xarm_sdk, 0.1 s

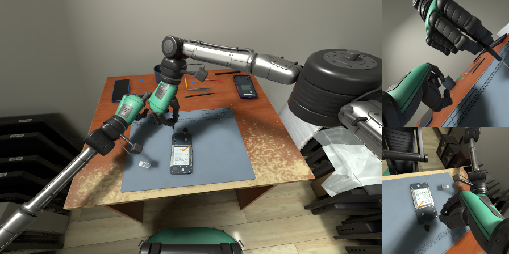R 480 63 848, 5 -19 -98, -69 71 -17, 0, tips 16 37 124, 21 50 122, 4 48 119, -9 33 67, -19 34 62. L 578 161 825, 73 -24 -63, -54 37 -76, 10, tips 17 -29 107, 18 -65 108, 7 -44 74, -10 -41 65, -21 -40 59. Base. Head 0 44. Camera 148 0 1258, 60 0 -80, 0 -100 0
right.set_servo_cartesian([480.4, 62.5, 847.9, -170.1, -5.6, -136.9])
right.set_gripper_position(0)
right.move_thumb(16.5, 37.4, 124.0)
right.move_index(20.7, 50.3, 122.1)
right.move_middle(4.0, 48.0, 119.2)
right.move_ring(-8.7, 32.8, 67.2)
right.move_little(-19.5, 33.8, 62.2)
left.set_servo_cartesian([578.0, 160.9, 824.7, -129.8, 8.1, -114.8])
left.set_gripper_position(92)
left.move_thumb(17.2, -29.0, 106.6)
left.move_index(17.7, -65.1, 107.6)
left.move_middle(6.7, -43.7, 73.6)
left.move_ring(-9.6, -40.7, 65.5)
left.move_little(-20.9, -39.6, 59.3)
base.move(0.0, 0.0, 0.0)
head.move(0.1, 43.9)

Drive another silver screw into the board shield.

right.set_servo_cartesian([480.9, 61.3, 847.5, -170.2, -5.6, -109.9])
right.move_thumb(16.3, 44.1, 121.8)
right.move_index(20.4, 46.6, 120.8)
right.move_middle(4.5, 45.9, 118.2)
right.move_ring(-8.8, 32.0, 67.8)
right.move_little(-19.0, 33.4, 62.5)
left.set_servo_cartesian([577.9, 160.9, 824.6, -129.9, 8.0, -114.8])
left.set_gripper_position(90)
left.move_middle(6.7, -43.7, 73.8)
left.move_ring(-9.6, -40.7, 65.1)
left.move_little(-20.7, -39.5, 59.3)
base.move(0.0, 0.1, 0.0)
head.move(0.2, 43.9)
